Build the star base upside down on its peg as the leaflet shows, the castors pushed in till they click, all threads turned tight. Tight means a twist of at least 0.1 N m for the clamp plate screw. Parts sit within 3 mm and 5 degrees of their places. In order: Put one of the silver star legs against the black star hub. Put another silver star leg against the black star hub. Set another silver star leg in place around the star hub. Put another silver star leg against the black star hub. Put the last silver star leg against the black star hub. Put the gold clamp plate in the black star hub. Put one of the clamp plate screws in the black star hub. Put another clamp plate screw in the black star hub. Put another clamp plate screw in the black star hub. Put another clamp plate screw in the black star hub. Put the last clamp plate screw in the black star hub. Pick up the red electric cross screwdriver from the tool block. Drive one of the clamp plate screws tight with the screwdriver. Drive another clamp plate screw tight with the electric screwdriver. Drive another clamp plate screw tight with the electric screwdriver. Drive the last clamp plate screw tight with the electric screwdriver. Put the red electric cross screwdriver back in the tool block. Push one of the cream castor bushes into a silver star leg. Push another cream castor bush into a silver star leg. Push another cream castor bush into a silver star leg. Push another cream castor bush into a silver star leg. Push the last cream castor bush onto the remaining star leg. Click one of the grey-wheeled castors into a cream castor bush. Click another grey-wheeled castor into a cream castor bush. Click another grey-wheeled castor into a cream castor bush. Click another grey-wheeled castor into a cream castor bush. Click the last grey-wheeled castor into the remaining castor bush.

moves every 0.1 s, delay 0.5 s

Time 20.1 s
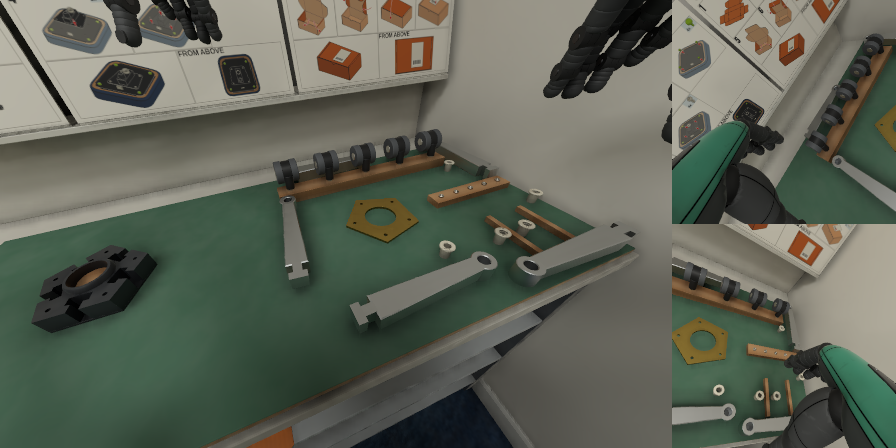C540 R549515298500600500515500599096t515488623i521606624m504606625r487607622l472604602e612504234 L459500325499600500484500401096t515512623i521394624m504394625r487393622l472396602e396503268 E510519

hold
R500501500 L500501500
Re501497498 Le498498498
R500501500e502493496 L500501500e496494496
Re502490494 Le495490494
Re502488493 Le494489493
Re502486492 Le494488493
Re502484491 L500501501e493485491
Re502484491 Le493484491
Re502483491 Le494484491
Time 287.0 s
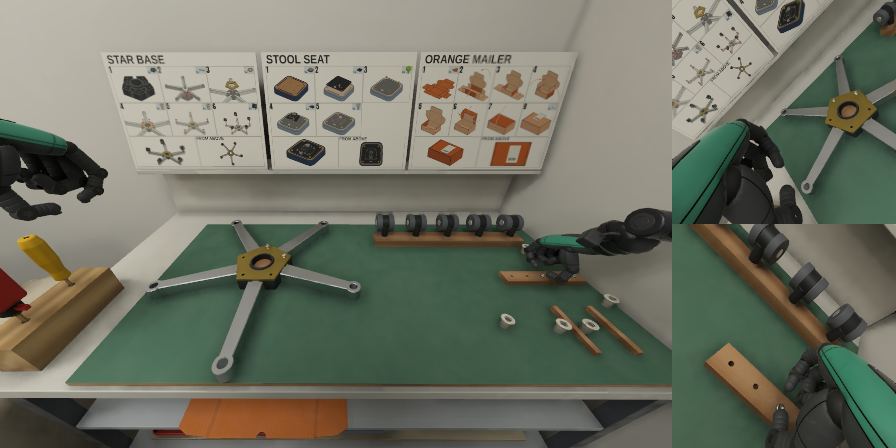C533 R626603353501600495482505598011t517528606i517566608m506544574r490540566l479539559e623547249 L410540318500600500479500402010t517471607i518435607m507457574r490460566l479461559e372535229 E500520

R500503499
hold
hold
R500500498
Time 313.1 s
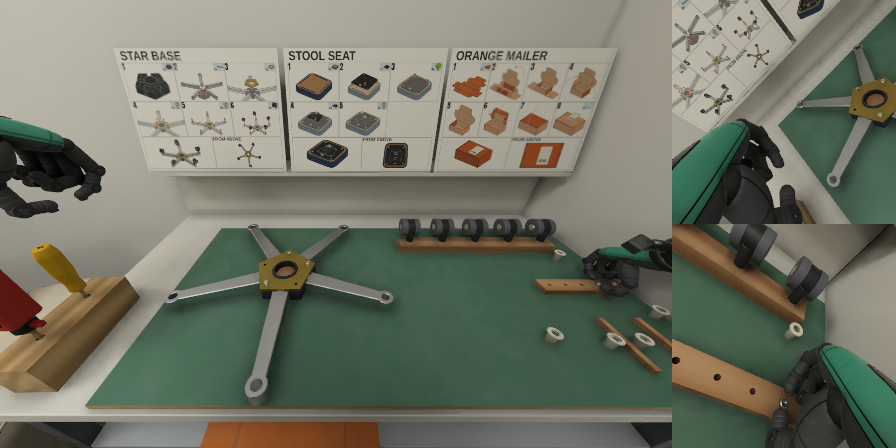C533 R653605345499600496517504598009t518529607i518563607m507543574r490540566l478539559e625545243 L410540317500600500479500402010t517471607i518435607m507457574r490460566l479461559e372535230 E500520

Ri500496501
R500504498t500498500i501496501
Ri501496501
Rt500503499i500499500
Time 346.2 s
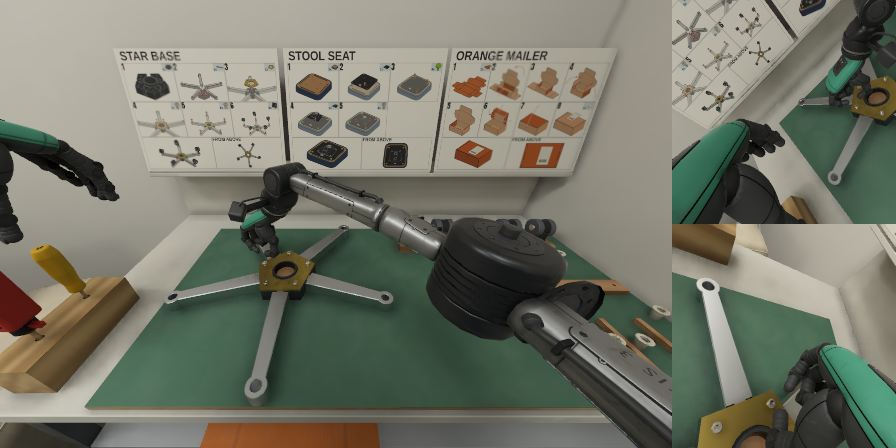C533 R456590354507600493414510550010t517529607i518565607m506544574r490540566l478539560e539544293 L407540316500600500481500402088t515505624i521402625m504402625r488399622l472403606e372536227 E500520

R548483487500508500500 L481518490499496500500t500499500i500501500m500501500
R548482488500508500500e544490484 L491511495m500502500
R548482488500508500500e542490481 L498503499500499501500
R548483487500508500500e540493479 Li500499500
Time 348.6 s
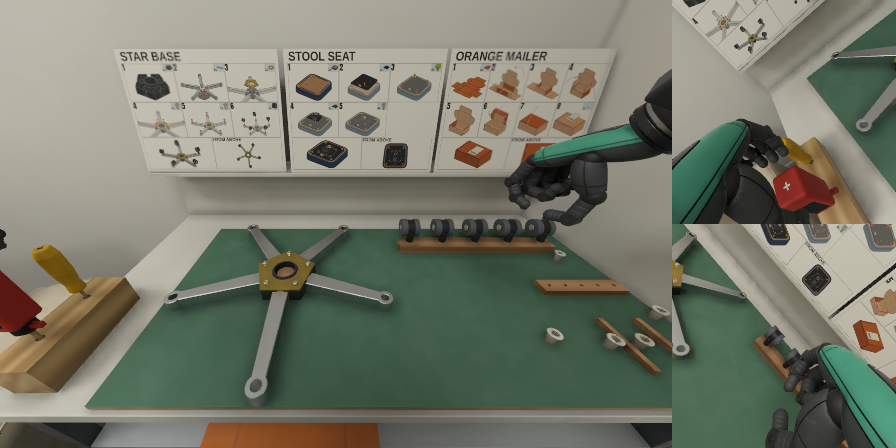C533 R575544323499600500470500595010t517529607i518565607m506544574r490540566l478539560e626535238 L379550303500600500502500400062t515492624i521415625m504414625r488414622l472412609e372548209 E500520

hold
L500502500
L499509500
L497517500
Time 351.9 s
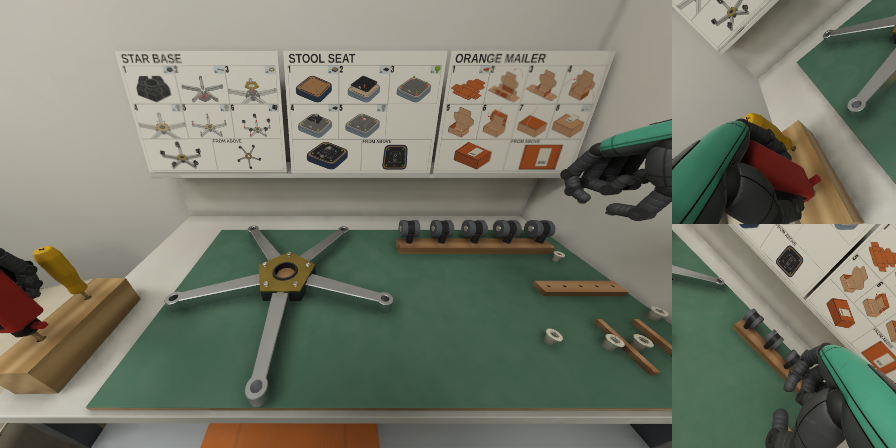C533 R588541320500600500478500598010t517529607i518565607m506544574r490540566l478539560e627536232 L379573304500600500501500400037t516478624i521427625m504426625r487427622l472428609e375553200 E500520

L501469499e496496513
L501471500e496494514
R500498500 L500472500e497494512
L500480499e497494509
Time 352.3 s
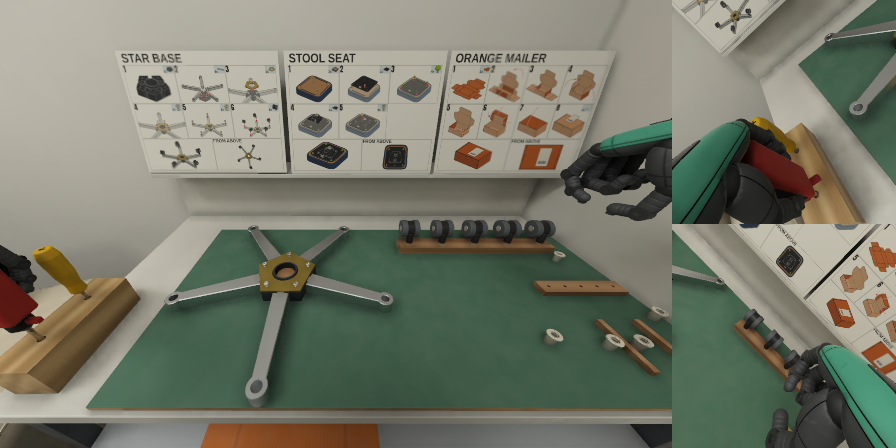C533 R588540320500600500478500598010t517529607i518565607m506544574r490540566l478539560e628536232 L379568304500600500502500400036t517478624i520427625m504427625r488428622l472431609e375553201 E500520

Re500498499 Le498496504
Lt502458482m500513496
hold
hold
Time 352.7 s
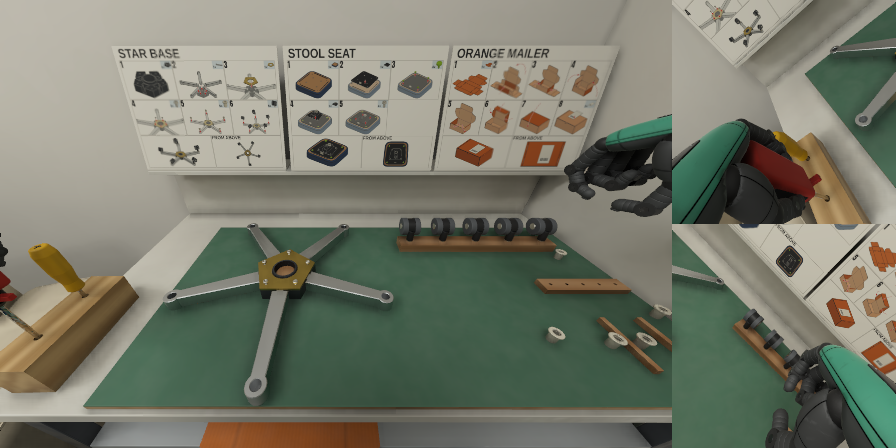C533 R588539319500600500478500598010t517529607i518565607m506544574r490540566l478539560e627536232 L379555303500600500502500400036t517478624i520427625m504428625r488428622l472431609e373549206 E500520

hold
L514499508500502500500
L528500517500504500500
L538501524500505500500t501458482
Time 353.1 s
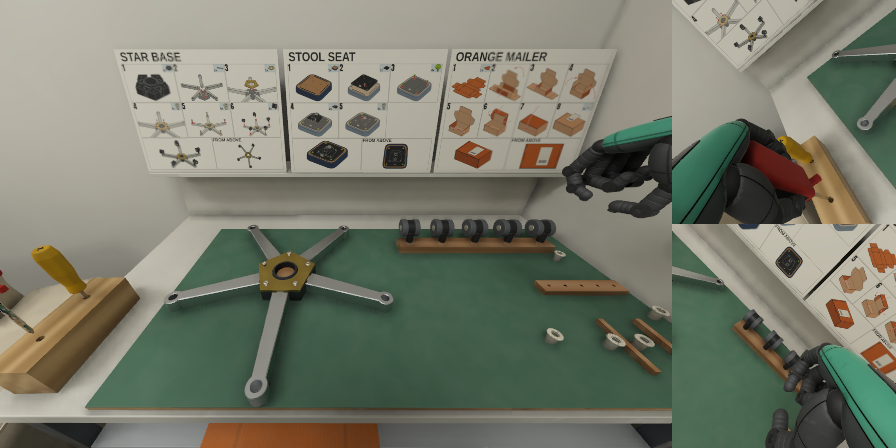C533 R588540320500600500478500598010t517529607i518565607m506544574r490540566l478539560e627536232 L379552303500600500502500400036t517478624i520427625m504428625r488428622l472431609e373549209 E500520

L542502527500505500500
L545502527500506500500
L545502527501506500500
L544502527501506500500
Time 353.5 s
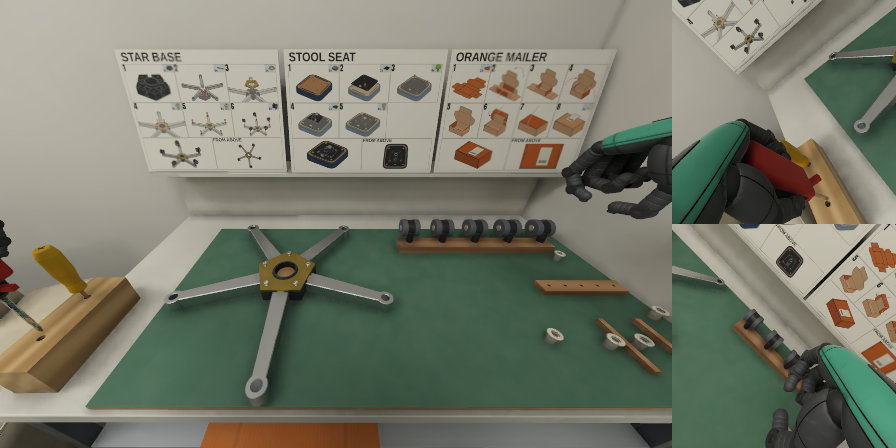C533 R588540320500600500478500598010t517529607i518565607m506544574r490540566l478539560e628536232 L383552306500600499500499400036t517478624i520427625m503428625r488428622l472431609e373548210 E500520

L544501527501506500500
L544501527500505500500
L544502527500505499500
L544502527501506499500e513484536
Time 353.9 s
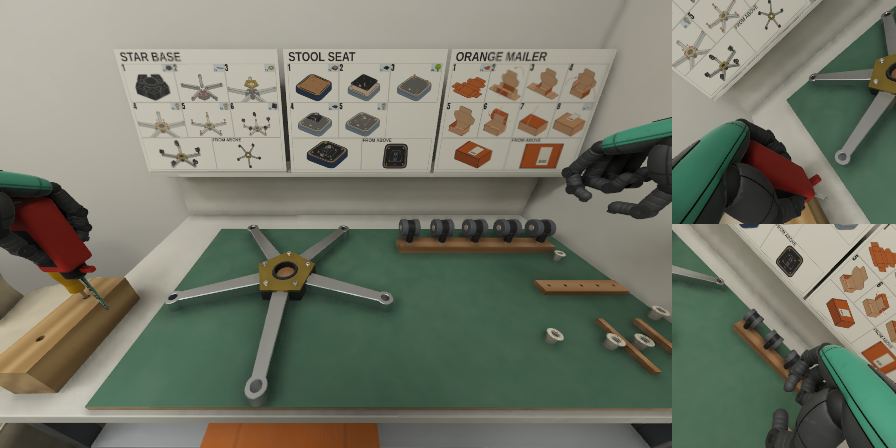C533 R588540320500600500478500598010t517529607i518565607m506544574r490540566l478539560e627536232 L401554317500600499491499400036t516478624i520427625m503428625r488428622l472431609e371542220 E500520

L544501527501506500500e514484536
L544500527501505500500t500458482e518485538
L544501527501505500500e520486536
L544502528501506500500e524487537
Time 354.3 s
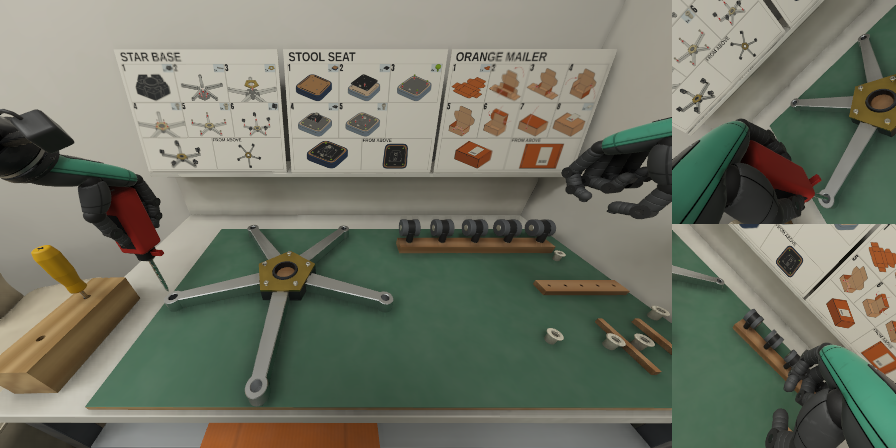C533 R588540320500600500478500598010t517529607i518565607m506544574r490540566l478539560e627536232 L420555329499600499483499401036t516478624i520427625m503428625r488428622l472431609e373535235 E500520

L543501527501506500500e525491535
L537501523501505500500e524492529
L529500518501503500500
L516499510501502500500
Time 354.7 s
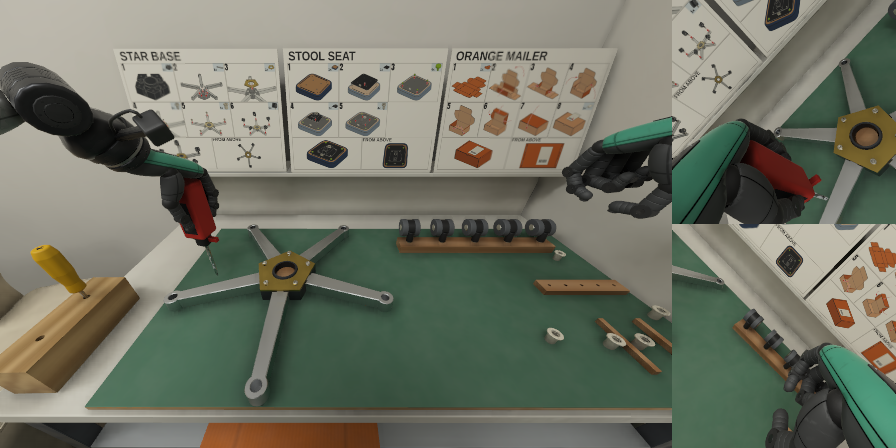C533 R588540320500600500478500598010t517529607i518565607m506544574r490540566l478539560e627536232 L439557341500600499475499403036t516478624i520427625m503428625r488428622l472431609e379528251 E500520

hold
hold
hold
hold
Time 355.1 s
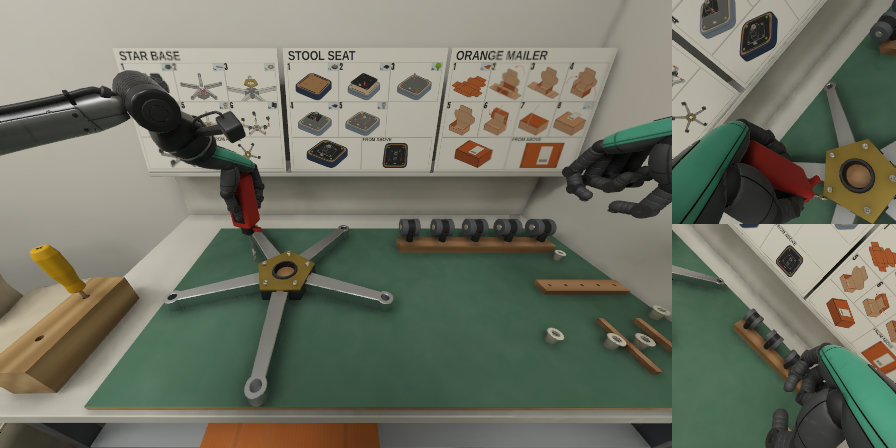C533 R588540320500600500478500598010t517529607i518565607m506544574r490540566l478539560e627536232 L456558351499600499467498406036t515478624i520427625m503427625r488428622l472431609e389523266 E500520

hold
L500497500
hold
hold
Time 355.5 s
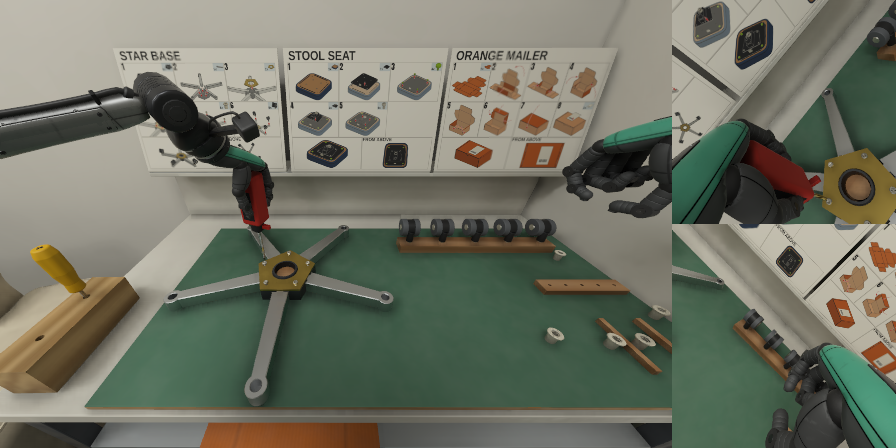C533 R588540320500600500478500598010t517529607i518565607m506544574r490540566l478539560e627536232 L459558353499600499466499406036t515478624i520427625m503427625r488428622l472431609e393523269 E500520

hold
L500501497
L499504496
L499505497
L500504499
L500505499
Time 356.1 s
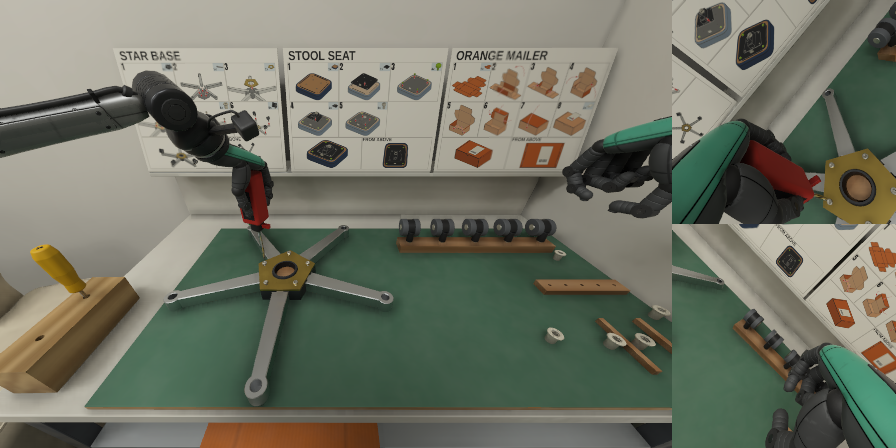C533 R588540320500600500478500598010t517529607i518565607m506544574r490540566l478539560e627536232 L458558353499600499466499406036t515478624i520427625m503427625r488428622l472431609e392523269 E500520

L500507499
hold
L499507500
hold
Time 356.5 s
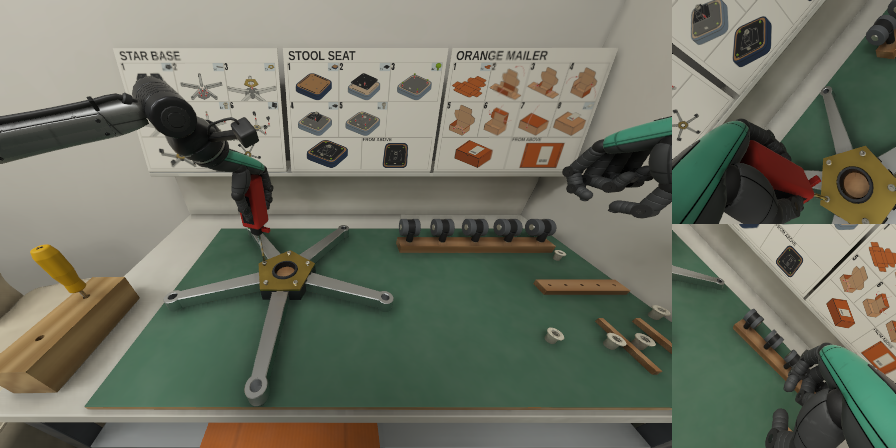C533 R588540320500600500478500598010t517529607i518565607m506544574r490540566l478539560e627536232 L458560352499600499466499406036t515478624i520427625m503427625r488428622l472431609e392523269 E500520

hold
L499507500
L499508500
hold
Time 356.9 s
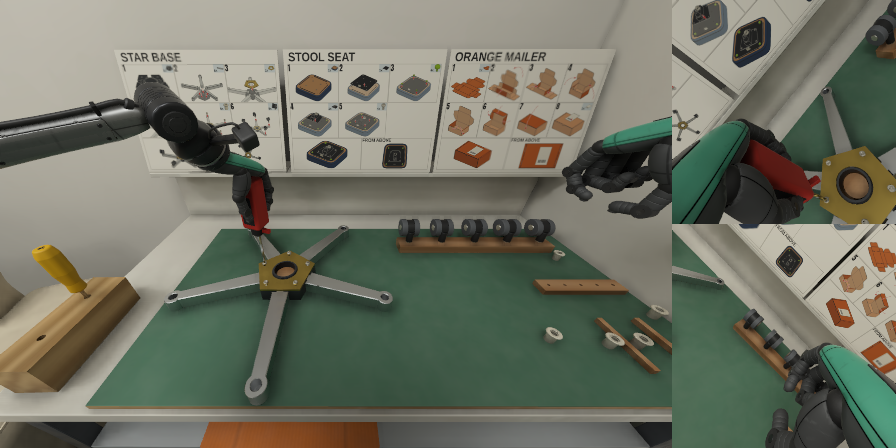C533 R588540320500600500478500598010t517529607i518565607m506544574r490540566l478539560e627536232 L458560353499600500466500406036t515478624i520427625m503427625r488428622l472431609e391524269 E500520

hold
hold
hold
hold
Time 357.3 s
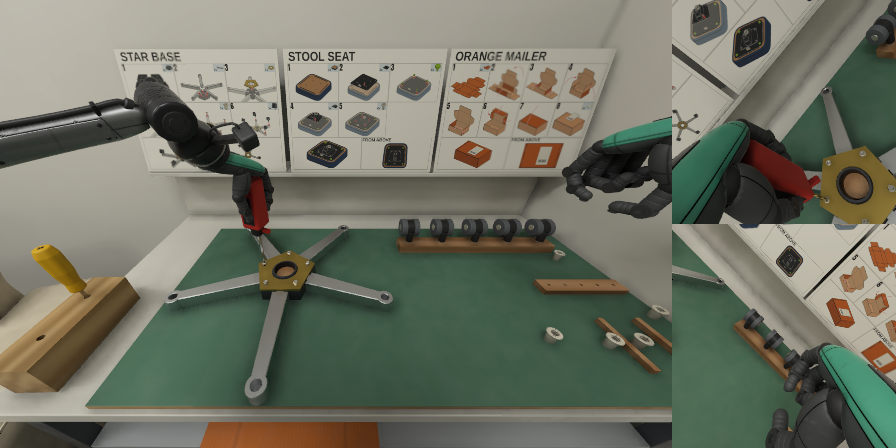C533 R588540320500600500478500598010t517529607i518565607m506544574r490540566l478539560e627536232 L458560353499600500466500406036t515478624i520427625m503427625r488428622l472431609e391524269 E500520

L499508500
hold
hold
hold
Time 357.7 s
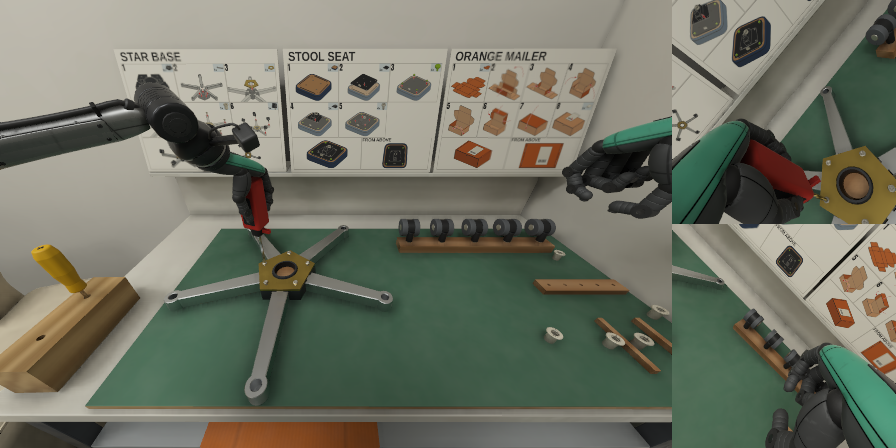C533 R588540320500600500478500598010t517529607i518565607m506544574r490540566l478539560e627536232 L458561353499600500466500406036t515478624i520427625m503427625r488428622l472431609e391524269 E500520

hold
L499508500
Lt502458483m501514495r500506499
hold
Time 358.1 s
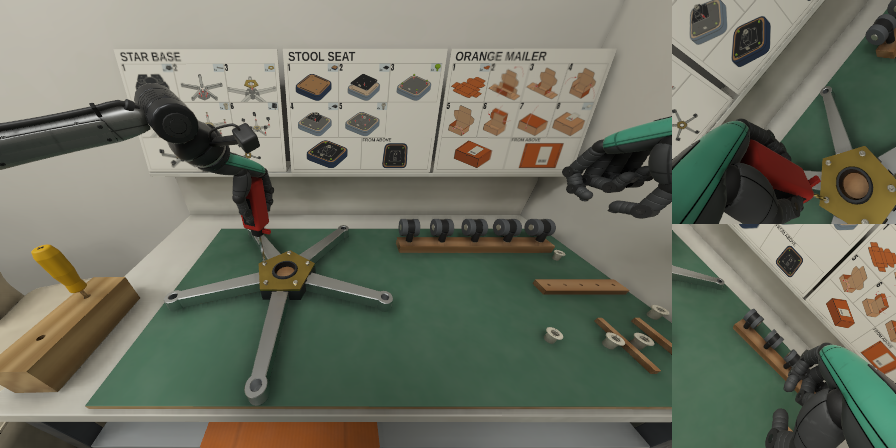C533 R588540320500600500478500598010t517529607i518565607m506544574r490540566l478539560e627536232 L458561353499600501466500406036t515478624i520427625m503427625r488428622l472431609e391524269 E500520

hold
hold
hold
hold
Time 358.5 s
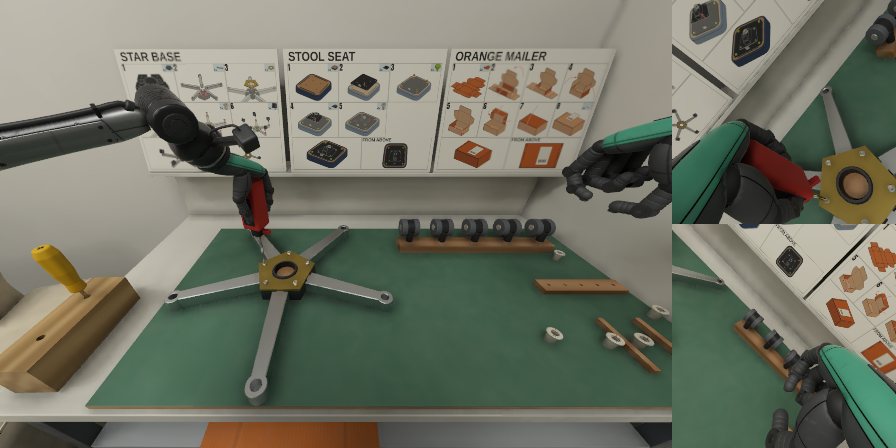C533 R588540320500600500478500598010t517529607i518565607m506544574r490540566l478539560e627536232 L458561353499600501466500406036t515478624i520427625m503427625r488428622l472431609e391524269 E500520

L499506500
hold
hold
L499505500
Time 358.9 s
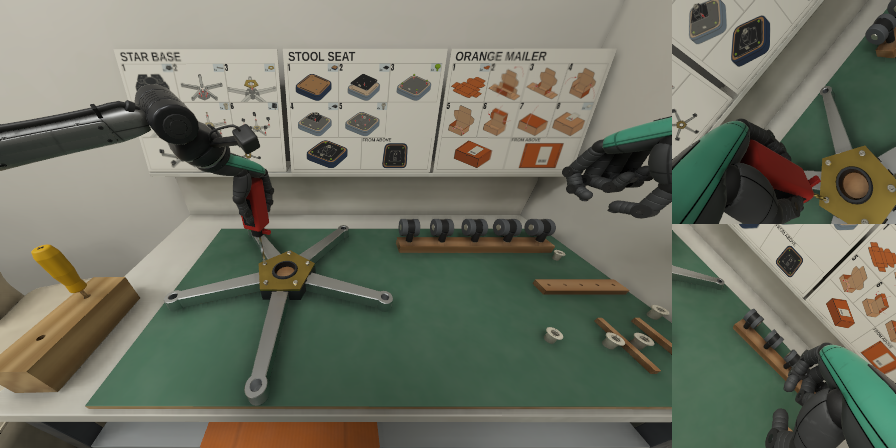C533 R588540320500600500478500598010t517529607i518565607m506544574r490540566l478539560e627536232 L458561353499600500466500406036t515478624i520427625m504428625r487428622l472431609e391524269 E500520

hold
L499504500
hold
hold
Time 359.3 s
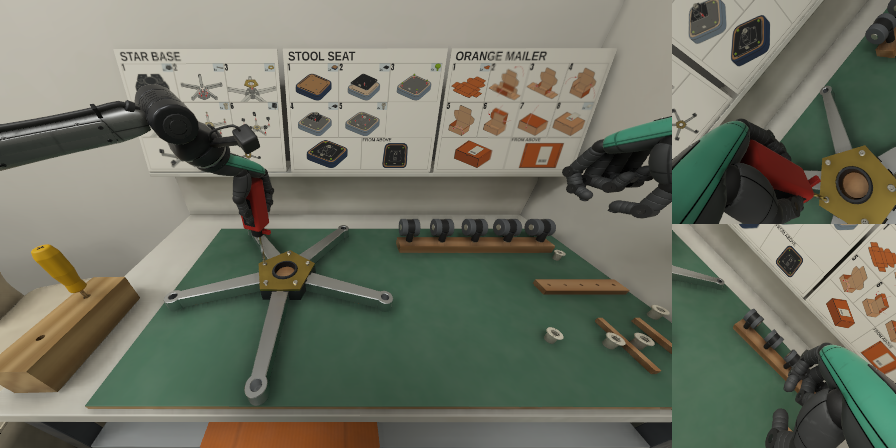C533 R588540320500600500478500598010t517529607i518565607m506544574r490540566l478539560e627536232 L458561353499600500466500406036t515478624i520427625m504428625r487428622l472431609e391524269 E500520

hold
hold
hold
hold
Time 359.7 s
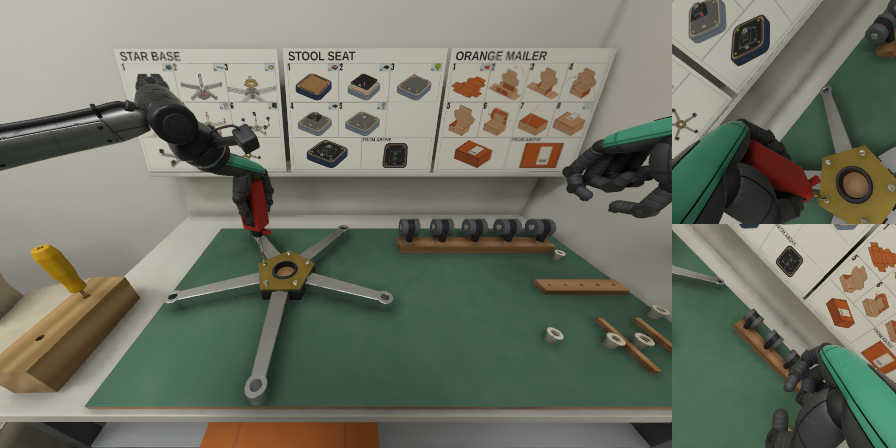C533 R588540320500600500478500598010t517529607i518565607m506544574r490540566l478539560e627536232 L458561352499600500466500406036t515478624i520427625m504427625r487428622l472431609e391524269 E500520

hold
hold
hold
hold
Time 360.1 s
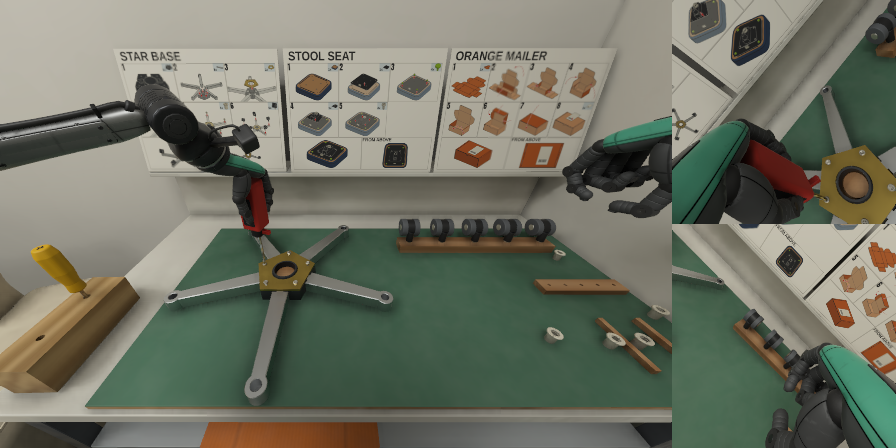C533 R588540320500600500478500598010t517529607i518565607m506544574r490540566l478539560e627536232 L458561352499600500466500406036t515478624i520427625m504427625r487428622l472431609e391524269 E500520

hold
hold
hold
hold
